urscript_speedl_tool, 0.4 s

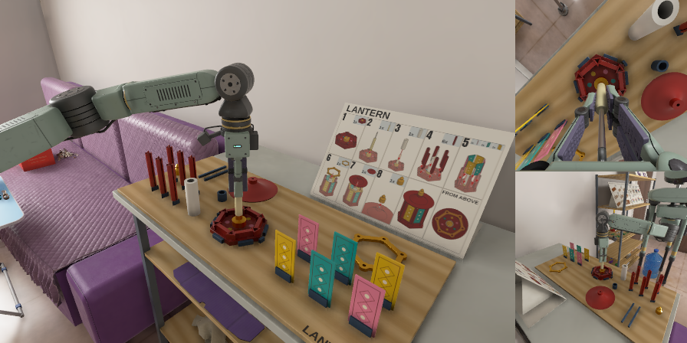R -46 350 645, 0 100 0, -9 0 100, 16. Base. Camera 480, 0 43 90, 100 0 0

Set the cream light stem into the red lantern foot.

speedl(in_tool([0.000, 0.001, 0.001, 0.01, 0.00, 0.01]), a=5)
rq_move(196)
set_base([0.000, 0.000, 0.000])
